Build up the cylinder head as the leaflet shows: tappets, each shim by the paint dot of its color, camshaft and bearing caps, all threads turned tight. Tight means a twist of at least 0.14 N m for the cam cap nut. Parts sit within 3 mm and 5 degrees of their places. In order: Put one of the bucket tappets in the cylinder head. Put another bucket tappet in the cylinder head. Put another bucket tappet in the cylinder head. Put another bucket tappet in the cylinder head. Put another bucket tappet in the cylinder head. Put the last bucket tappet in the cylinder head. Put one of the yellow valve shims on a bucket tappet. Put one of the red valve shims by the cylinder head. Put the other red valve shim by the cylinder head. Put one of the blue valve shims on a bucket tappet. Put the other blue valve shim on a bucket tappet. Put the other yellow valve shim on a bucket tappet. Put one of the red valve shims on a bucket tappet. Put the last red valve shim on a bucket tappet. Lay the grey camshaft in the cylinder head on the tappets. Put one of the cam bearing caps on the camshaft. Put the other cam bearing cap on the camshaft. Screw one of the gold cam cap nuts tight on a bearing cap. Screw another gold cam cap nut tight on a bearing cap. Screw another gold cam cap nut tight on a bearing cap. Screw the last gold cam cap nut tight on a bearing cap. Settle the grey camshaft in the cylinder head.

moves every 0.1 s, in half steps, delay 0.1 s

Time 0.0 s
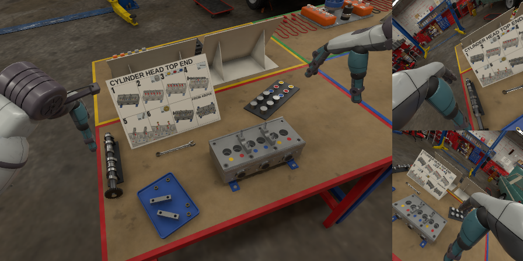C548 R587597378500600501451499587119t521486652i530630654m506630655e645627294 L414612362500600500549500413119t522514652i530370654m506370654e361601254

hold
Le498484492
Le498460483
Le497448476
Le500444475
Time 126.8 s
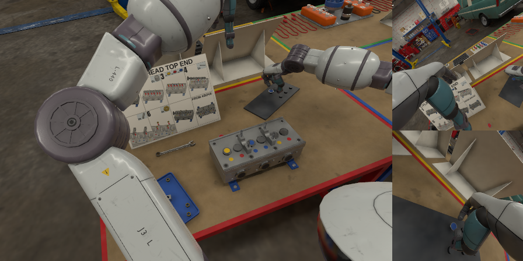C548 R582679480514599508455500589013t524534633i526582635m509554593e673618378 L515577423500600500533500406119t522514652i530370654m506370654e454564314

R498516499
hold
R500502500
hold
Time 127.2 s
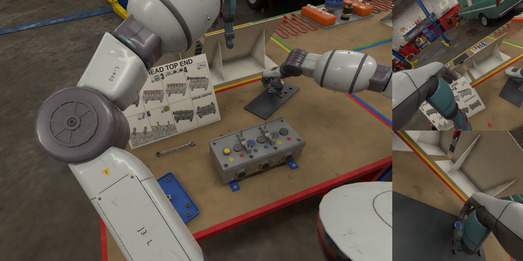C548 R582683480514599508455500589013t524534633i526582635m509554593e672620378 L515577423500600500533500406119t522514652i530370654m506370654e454564314

hold
Rt500503500i500496500
Rt500505500i500495500
Ri500495500
Ri501495500
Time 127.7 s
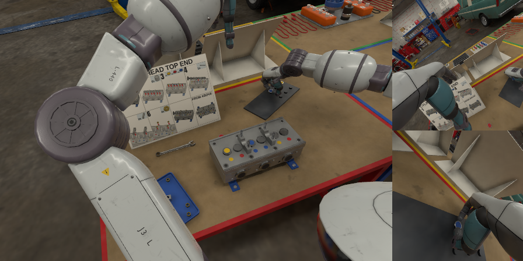C548 R582683480514599508455500589008t524538633i526578636m509554593e672620378 L515578423500600500533500406119t522514652i530370654m506370654e454564314

Rt500498499i500499499
Rt501500498i501497498m500500497
R502498501i500498498m500499496
R500492500t500502499i500497499
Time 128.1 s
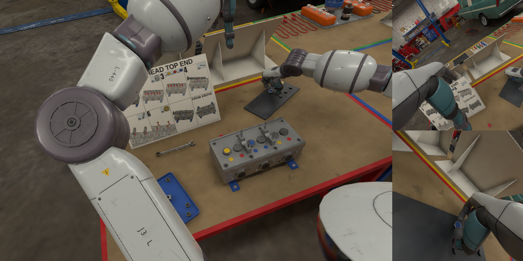C548 R582683480514599508455500589008t524537632i527576635m509554591e672620378 L515578423500600500533500406119t522514652i530370654m506370654e454564314

R500488500t500502500i500498500m500500496
Rt500502500m500500496
Rt500503500i500497500m500500496
Rm500500497
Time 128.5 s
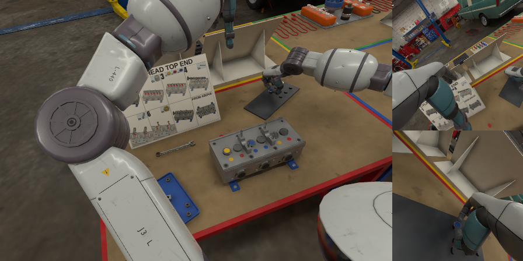C548 R582681480514599508455500589007t524537633i527575635m509554586e673620378 L515577423500600500533500406119t522514652i530370654m506370654e454564314

Ri501497499m500501498
R496496495
R491486488
R485482478
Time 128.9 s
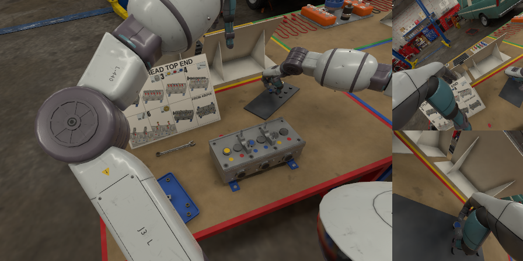C548 R581680479514599508455500589007t524537634i527575636m509554584e673619378 L515578423500600500533500406119t522514652i530370654m506370654e454564314

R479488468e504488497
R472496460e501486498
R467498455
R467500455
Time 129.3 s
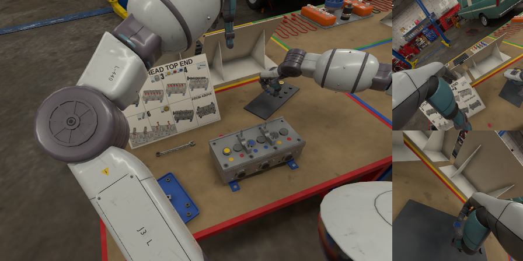C548 R576678472514599508455499589007t524537634i527575636m509554584e673617377 L515577423500600500533500406119t522514652i530370654m506370654e454564314

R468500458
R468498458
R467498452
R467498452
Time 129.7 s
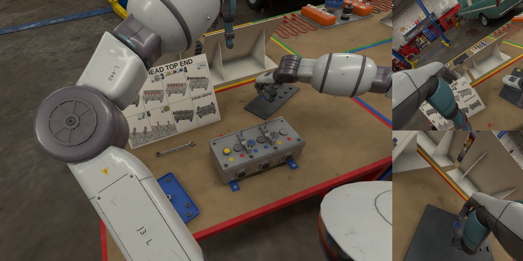C548 R568678461514599508455499589007t524537633i527575636m509554584e673617377 L515578423500600500533500406119t522514652i530370654m506370654e454564314

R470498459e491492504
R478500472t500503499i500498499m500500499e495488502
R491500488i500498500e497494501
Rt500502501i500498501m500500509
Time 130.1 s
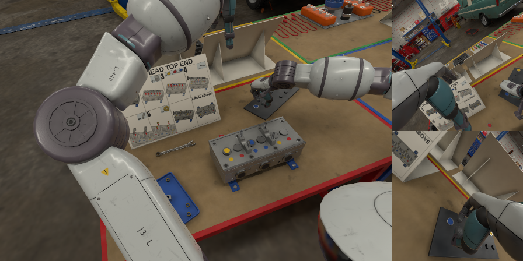C548 R563678455514599508455499589002t524541632i527572634m509554583e672615378 L515577423500600500533500406119t522514652i530370654m506370654e454564314

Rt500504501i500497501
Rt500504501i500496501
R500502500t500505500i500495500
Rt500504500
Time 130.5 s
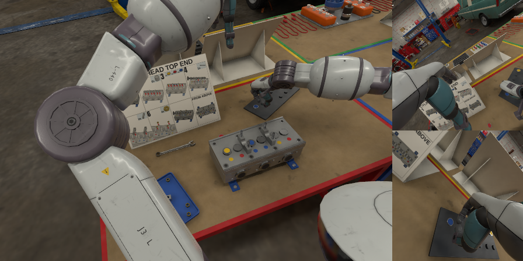C548 R564678455514599508455500589000t524545633i527568636m509554592e672616378 L515578423500600500533500406119t522514652i530370654m506370654e454564314

R500494500t500498500i500506500
R497476501497500505500t500494500i499510500
R492470502494502511500t500490500i499513500
R483488507491504516500t500490501i499510500
